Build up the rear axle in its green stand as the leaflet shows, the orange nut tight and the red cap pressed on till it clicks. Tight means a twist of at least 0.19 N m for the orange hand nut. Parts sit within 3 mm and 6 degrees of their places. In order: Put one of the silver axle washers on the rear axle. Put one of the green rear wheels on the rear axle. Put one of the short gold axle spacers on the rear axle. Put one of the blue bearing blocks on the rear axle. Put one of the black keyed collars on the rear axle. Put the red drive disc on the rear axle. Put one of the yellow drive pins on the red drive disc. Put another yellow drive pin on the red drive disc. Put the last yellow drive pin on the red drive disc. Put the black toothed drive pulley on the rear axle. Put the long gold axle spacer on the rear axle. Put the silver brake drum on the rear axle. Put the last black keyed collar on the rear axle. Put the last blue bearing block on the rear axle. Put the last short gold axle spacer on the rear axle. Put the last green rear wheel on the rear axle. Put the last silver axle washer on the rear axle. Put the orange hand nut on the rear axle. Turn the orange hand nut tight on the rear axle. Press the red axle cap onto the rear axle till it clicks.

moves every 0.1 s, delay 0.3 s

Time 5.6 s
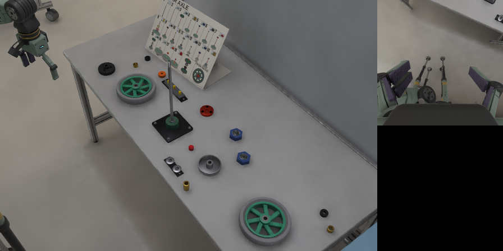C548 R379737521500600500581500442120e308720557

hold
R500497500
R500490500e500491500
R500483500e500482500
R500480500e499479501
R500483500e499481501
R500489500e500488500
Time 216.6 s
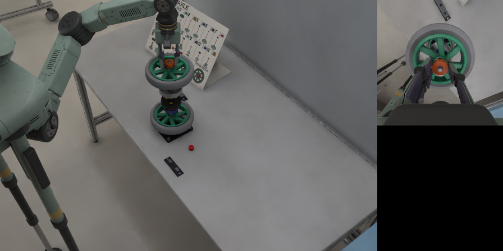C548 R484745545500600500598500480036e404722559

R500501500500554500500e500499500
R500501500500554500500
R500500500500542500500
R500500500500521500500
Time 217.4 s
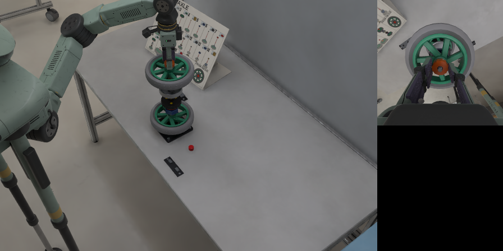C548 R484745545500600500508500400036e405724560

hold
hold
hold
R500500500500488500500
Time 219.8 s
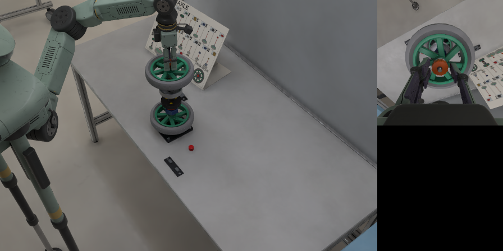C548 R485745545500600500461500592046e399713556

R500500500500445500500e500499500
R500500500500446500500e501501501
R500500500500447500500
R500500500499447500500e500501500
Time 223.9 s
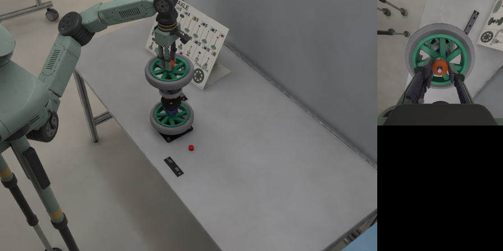C548 R485746545500600500569500572035e403722559

R500500500500554500500
R500500500500555500500e500500500
R500500500500554500500
R499500500500555500500e498498500
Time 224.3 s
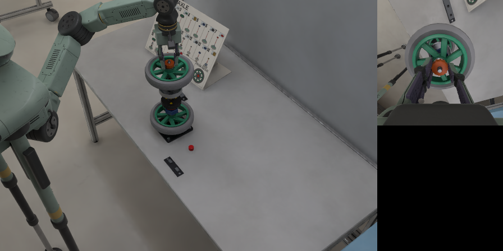C548 R484746545500600500600500499035e404723560

R500500500500554500500e499498499
R500500501500553500500
R500500501500554500500
R500500500500542500500
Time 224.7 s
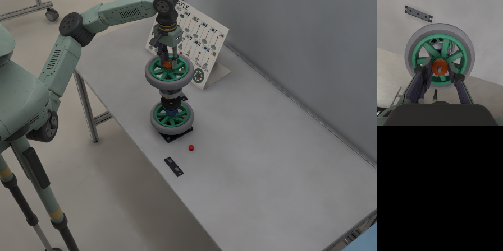C548 R485746545500600500575500433035e404722559

R500500500500522500500
hold
hold
R500500500500500500511
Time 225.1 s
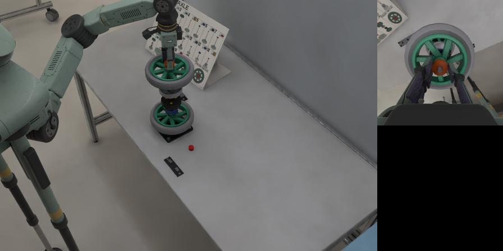C548 R485746545500600500511500401035e405725560

hold
hold
hold
R500500500500496500500
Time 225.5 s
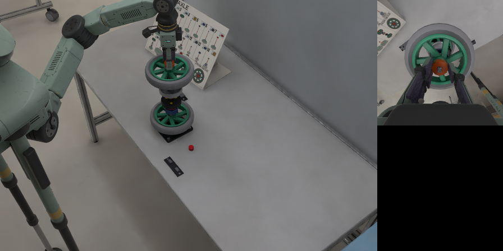C548 R485746545500600500505500400038e405726560

R500500500500477500500
R500500500500457500500
R500500500500448500500
R500499500500446500500
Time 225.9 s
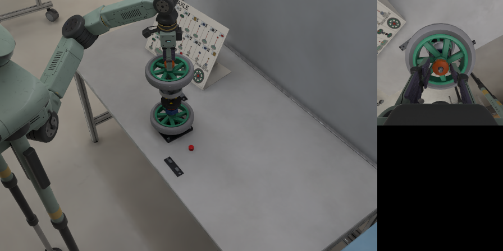C548 R485746545500600500512500401046e405725560

R500500500500445500500
R500500500500446500500
R500500500500447500500e492483493
R499500500500446500500
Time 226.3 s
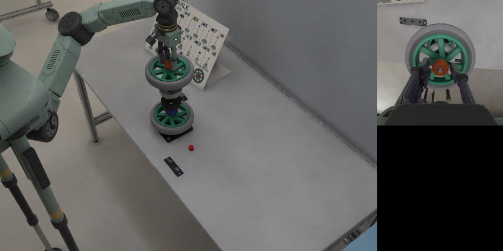C548 R485746545500600500571500430046e403721559

R500499500500446500500e495490496
R500499500500446500500e498497499
R500500500500446500500e499501501
R500500500500446500500e499500500
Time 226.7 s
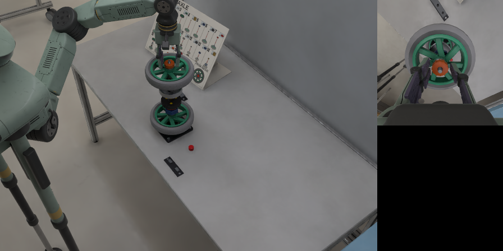C548 R484746545500600500599500513046e400713556

R500500500500446500500e500501500
R500500500500446500500e499500500
R500500500500447500500e499501501
R500500500500446500500e499499500
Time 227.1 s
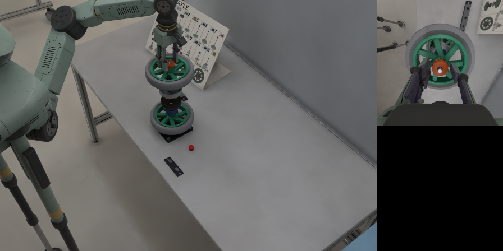C548 R484746545500600500558500581046e400713556

R500500500500446500500e500501500
R500500500500445500500e499499500
R500500500500446500500e500500500
R500500500500447500500e500499500
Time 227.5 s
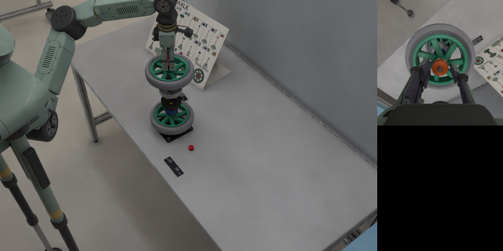C548 R484746545500600500493500600046e399713556

R500500500500445500500e500501500
R500500500500446500500e500499500
R500500500500446500500e501501500
R500500500500446500500e500499499
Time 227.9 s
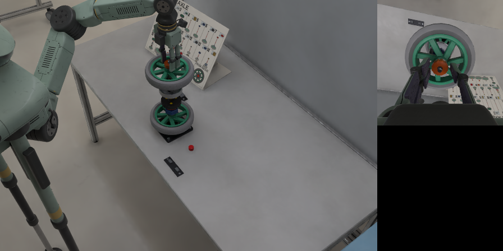C548 R485746545500600500416500555046e399713556

R500500500500446500500e500500500
R500500500500446500500e500499500
R500500500500445500500
R500500500500451500500
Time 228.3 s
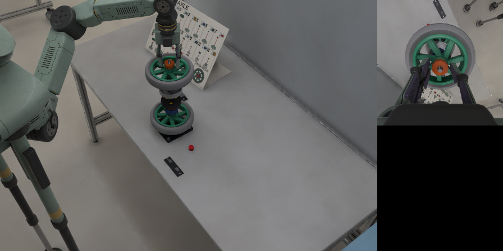C548 R485746545500600500401500486046e399713556

R500500500500469500500
R500500500499489500500
hold
R500500500500500500500
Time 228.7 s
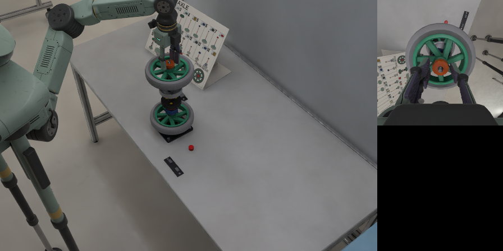C548 R485746545500600500440500420046e398709554

hold
R500500500500500500482
hold
hold
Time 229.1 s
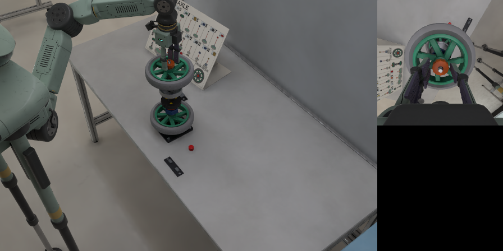C548 R485746545500600500448500414046e398709554

hold
hold
hold
R500500500500504500500
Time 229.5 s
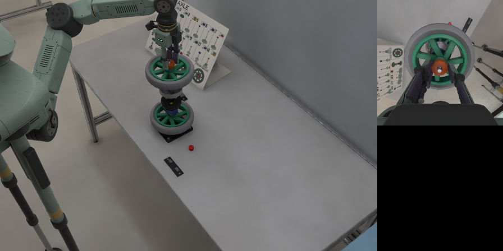C548 R484746545500600500448500414035e398709554

R500500500500523500500
R500500500500543500500
R500500500500552500500e507518509
R500500500500554500500
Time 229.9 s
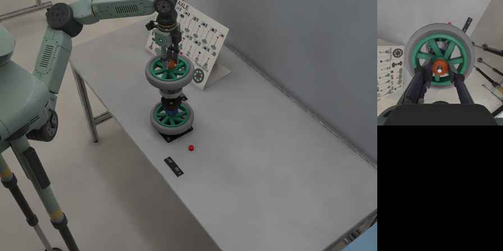C548 R484746545500600500446500416034e398709554

R500500500500554500500
R500500500500554500500
R500500500500554500500
R500500500500553500500
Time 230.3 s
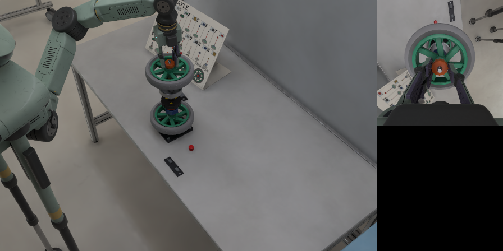C548 R484746545500600500404500471034e400716557

R500500500500553500500e502505502
R500500500500554500500
R500500499500555500500e500498499
R500500500500553500500e499497499
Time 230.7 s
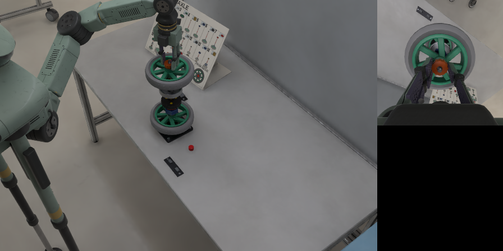C548 R484746545500600500418500557034e403722559

R500500500500553500500
R500500500500554500500e500501500
R500500500500554500500
R500500500500553500500e499499500
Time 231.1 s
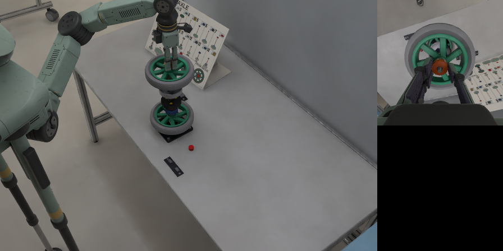C548 R484746545500600500485500599034e404722560

R500500500500553500500e499497499
R500500500500554500500e499500500
R500500500500555500500e499499499
R500500500500554500500
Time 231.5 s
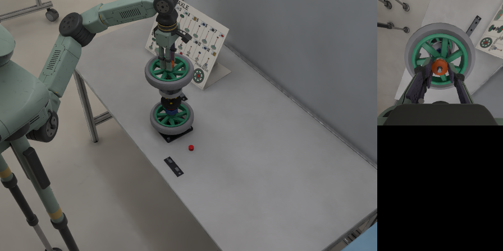C548 R485746545500600500553500585034e404722559

R500500500500554500500e498498500
R500500500500554500500
R499500500500554500500e500503501
R500500500500554500500e499498499
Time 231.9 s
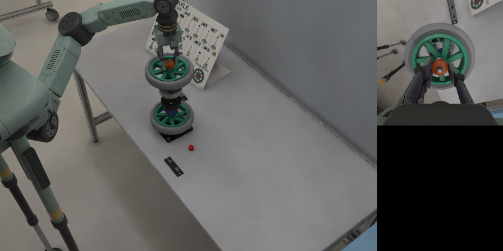C548 R485746545500600500599500511034e403722559

R500500501500553500500
R500500501500555500500e498499500
R500500500500554500500e499498499
R500500500500550500500
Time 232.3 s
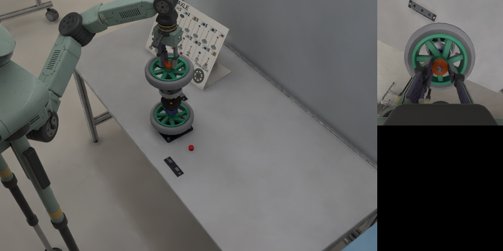C548 R485746545500600500576500435034e404723560

R500500500500531500500
R500500500500512500500
hold
hold
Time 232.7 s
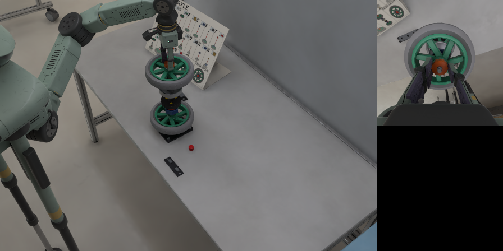C548 R485746545500600500512500401034e404724560

R500500500500499500511
hold
hold
hold
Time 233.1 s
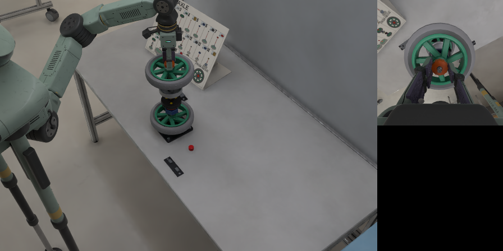C548 R485746545500600500508500400034e404724560

R500500500500497500500
R500500500500478500500
R500500500500457500500
R500500500500448500500
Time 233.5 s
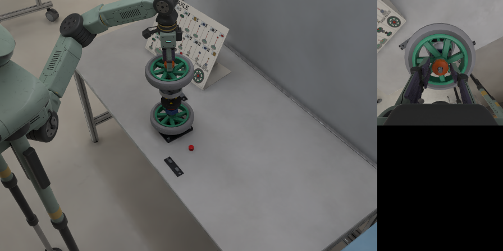C548 R485746545500600500509500400046e404724560

R500499500500446500500
R500500500500445500500
R500500500500445500500
R500500500500447500500
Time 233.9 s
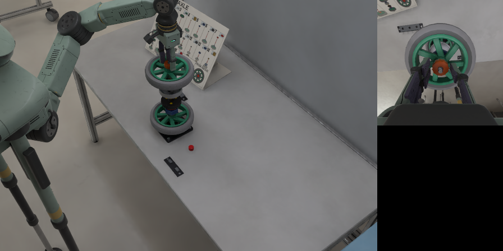C548 R485746545500600500557500418046e402720559

R500499500500447500500e496492497
R500499500500446500500
R500500500500446500500e499501501
R500500500500446499500
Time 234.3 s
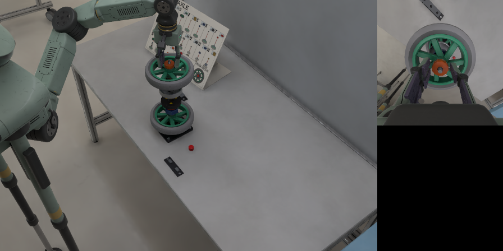C548 R485746545500600500600500495046e400713556

R500501500500446499500e500503501
R500500500500445500500
R500500500500447500500e502502501
R500499501500446500500
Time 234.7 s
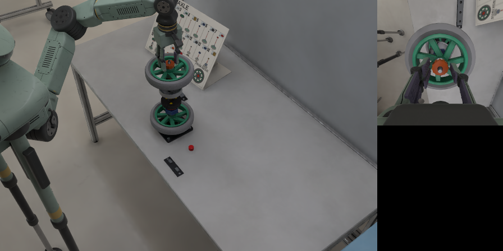C548 R485746545500600500572500569046e399713556

R500500500500446500500e501502501
R500500500500445500500
R500501500500446500500e501503502
R500500500500445500500e500501501
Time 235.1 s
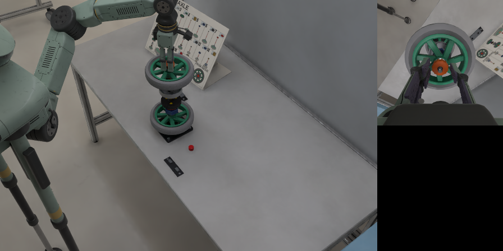C548 R485746545500600500511500599046e399713556

R500500500500446500500e501503501
R500500500500446500500
R500500500500446500500e500502501
R500499500500446500500
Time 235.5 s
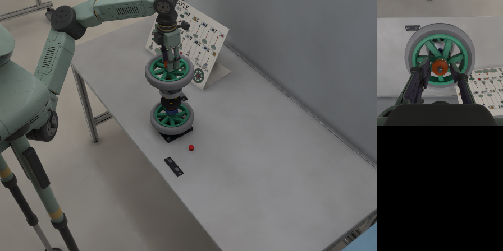C548 R485746545500600500435500576046e399713556

R500500500500445500500e501502501
R500500500500446500500e500500500
R500501500500446500500e501504502
R500500500500446500500
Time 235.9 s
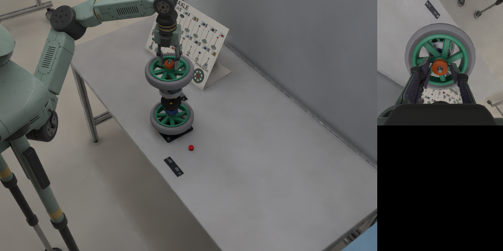C548 R485746545500600500400500496046e399713556

R500500500500450500500e496491495
R500499500500468500500
hold
hold
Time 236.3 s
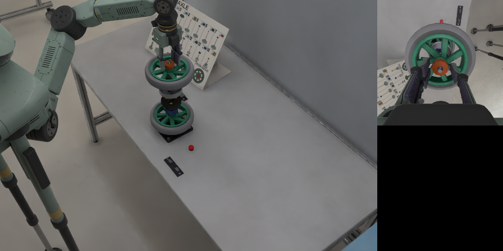C548 R485746545500600500427500432046e399712556

R500500500500500500500
hold
R500500500500500500482
hold
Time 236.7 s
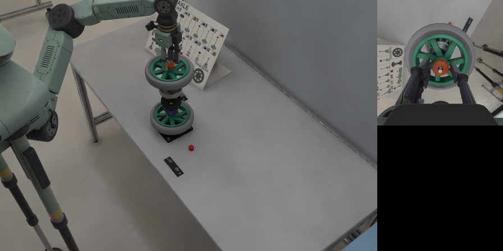C548 R485746545500600500449500414046e398710554

hold
hold
hold
hold
R500500501500504500500
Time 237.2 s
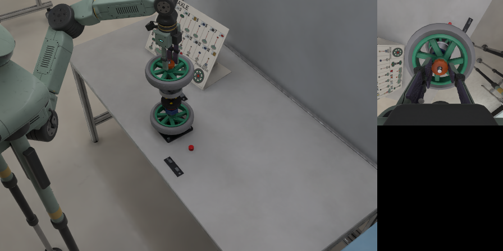C548 R485746545500600500449500414036e398710554

R500500500500522500500
R500500500500541500500
R500500500500551500500
R500500500500552500500
